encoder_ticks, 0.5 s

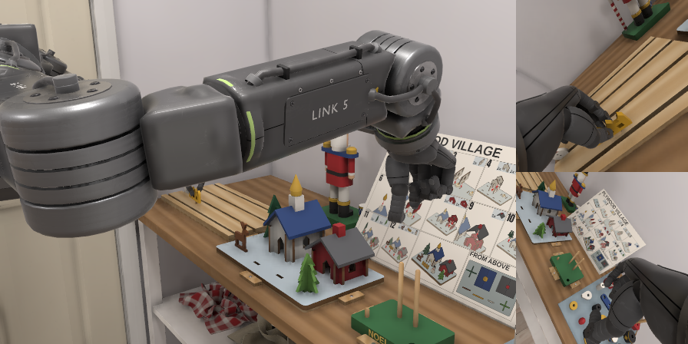R joints 68 82 -62 98 101 -62 -22, 501 -400 1047, 0 0 -100, 83 56 0, 24, tips 13 14 91, 14 65 91, 5 36 62, -9 34 55, -18 33 50. L joints 69 81 -104 93 44 -25 58, 482 485 832, 4 0 -100, -98 -19 -4, 1, tips 12 -31 104, 20 -44 106, 5 -46 105, -8 -34 49, -18 -34 44. Torso joints 745. Base. Camera 114 -908 1280, 35 90 -27, 93 -38 -4
2820,2980,1346,3160,3193,1343,1801,24,13,14,91,14,65,91,5,36,62,-9,34,55,-18,33,50,2830,2972,870,3109,2544,1768,2707,1,12,-31,104,20,-44,106,5,-46,105,-8,-34,49,-18,-34,44,745,0,0,2048

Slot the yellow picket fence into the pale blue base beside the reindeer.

2819,2980,1346,3160,3193,1343,1800,25,13,13,91,14,65,91,5,37,62,-9,34,55,-18,33,49,2885,3016,905,3199,2607,1672,2645,0,15,-47,99,18,-36,103,5,-40,102,-9,-35,47,-18,-34,44,745,0,0,2048
